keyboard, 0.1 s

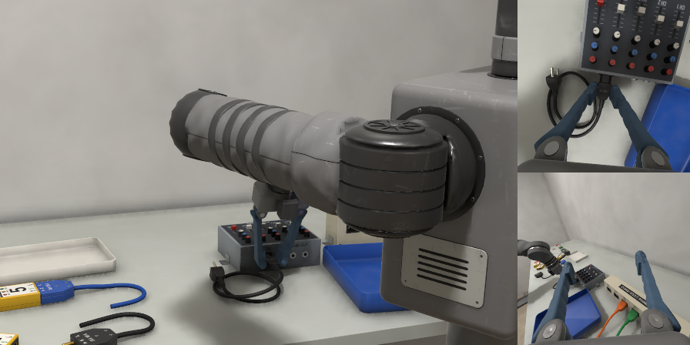R 373 308 1700, -96 7 28, 28 2 96, 124. L 37 564 1539, -10 96 26, 94 1 35, 24. Camera 1446, 1 25 97, 100 -2 0

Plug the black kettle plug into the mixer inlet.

L> a1 w4 x24
